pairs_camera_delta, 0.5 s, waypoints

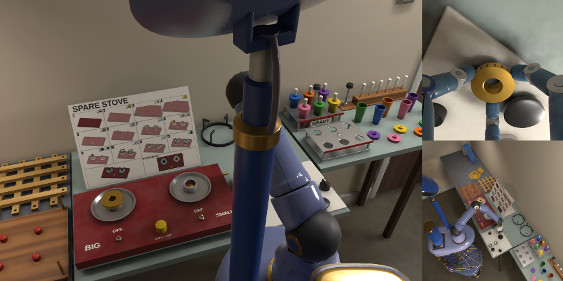R 164 128 1302, 0 78 62, 92 -24 31, 49, tips 0 -32 147, 28 16 147, -29 16 146. Base. Camera 948, -1 -78 -63

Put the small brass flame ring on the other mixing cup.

position x=-3 y=-6 z=-7 rotation rx=+0.2 ry=-0.4 rz=-0.6 grip=-17 thumb thumb_x=+0 thumb_y=+12 thumb_z=-4 index index_x=-13 index_y=-7 index_z=-5 middle middle_x=+15 middle_y=-8 middle_z=-5 | base forward=+0 left=+0 turn_left=+0.0
